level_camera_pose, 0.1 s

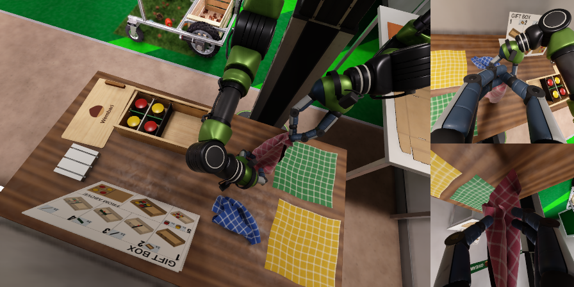R 168 582 193, 52 75 42, -63 0 78, 30, tips 0 -24 145, 12 23 147, -12 23 147. L 218 397 210, -50 71 -50, -81 -18 55, 0, tips 0 3 144, 12 -1 147, -12 -6 146. Base. Camera 813, 6 91 41, 100 -7 0
R542646298552575542437500578030t500500500i500500500m500500500 L555599303450571450419482555000t500500500i500500500m500500500 B500500500

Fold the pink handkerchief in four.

R542646298552575542437500578021t500503501i500495500m500495500 L554599303t500487493i500512494m500510495
